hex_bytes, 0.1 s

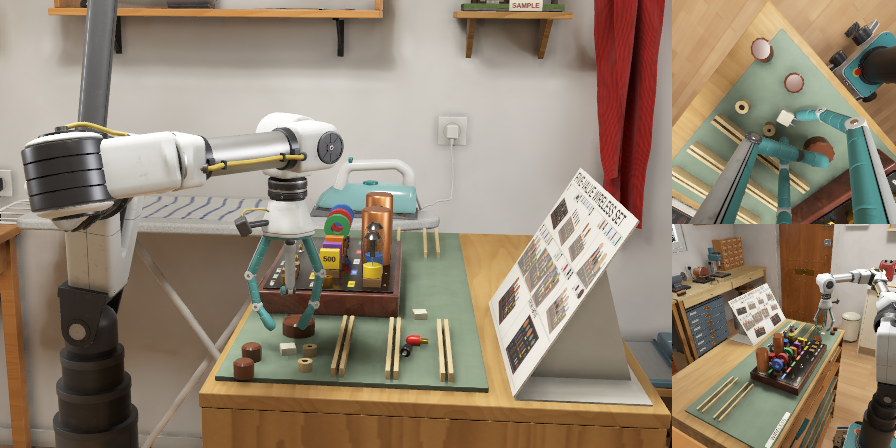R -71 471 1303, 0 100 -1, -16 1 99, 59, tips 0 54 154, 24 13 199, -23 13 200. Base. Camera 527, 0 23 97, 100 -1 0

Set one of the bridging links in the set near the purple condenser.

7FF7FA853800800800A9B800800800800800800800800800800800800
